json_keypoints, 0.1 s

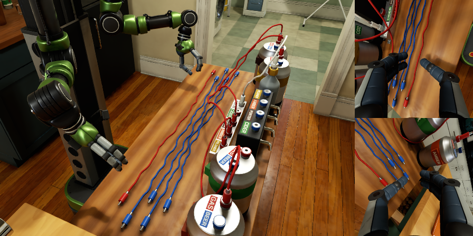R 412 -412 185, 76 2 -65, 59 -43 68, 26, tips 0 -22 146, 12 21 146, -12 21 146. L 371 272 109, 57 -35 -75, -82 -17 -55, 26, tips 0 22 145, 12 -21 147, -12 -21 147. Base. Camera 760 -804 747, -31 71 -63, 92 40 0
{"right": {"points": [320.8, -414.8, 262.4, 399.0, -402.1, 169.3, 425.9, -421.7, 200.4], "thumb": [0.0, -22.1, 145.6], "index": [11.5, 20.6, 146.4], "middle": [-11.5, 20.6, 146.5]}, "left": {"points": [303.0, 313.9, 198.1, 352.5, 268.2, 96.2, 389.9, 275.8, 121.1], "thumb": [0.0, 21.8, 145.5], "index": [11.5, -20.7, 146.6], "middle": [-11.5, -20.9, 146.7]}, "base": [0.0, 0.0, 0.000]}

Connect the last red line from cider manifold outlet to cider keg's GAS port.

{"right": {"points": [318.4, -408.3, 230.5, 377.5, -401.4, 123.9, 411.6, -413.2, 151.7], "thumb": [0.0, -22.8, 145.6], "index": [11.5, 20.9, 146.3], "middle": [-11.5, 21.4, 146.6]}, "left": {"points": [300.7, 380.4, 192.5, 341.4, 356.0, 79.9, 381.1, 359.0, 103.0], "thumb": [0.0, 22.3, 145.3], "index": [11.5, -21.0, 146.7], "middle": [-11.5, -21.4, 146.6]}, "base": [0.1, 0.0, 0.000]}
